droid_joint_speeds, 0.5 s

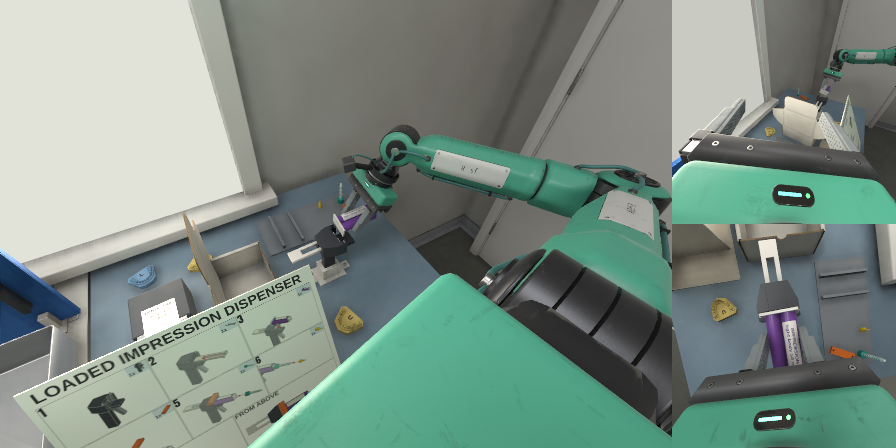R joints 1 75 -6 116 -90 72 -56, 476 -407 180, 19 39 -90, 97 -20 12, 43. L joints 32 49 -11 117 110 -58 137, 554 200 434, 33 -93 -17, -94 -30 -17, 110. Torso joints 706. Base. Head -40 47. Camera 116 -52 697, 52 -44 -73, -64 -77 0

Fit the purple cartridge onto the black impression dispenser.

[0.03, -0.05, -0.05, -0.03, -0.01, 0.02, -0.03, 0.70, 0.00, 0.00, 0.00, 0.00, 0.00, 0.00, 0.00, 0.00, 0.000, 0.000, 0.000, 0.000, 0.00, 0.00]
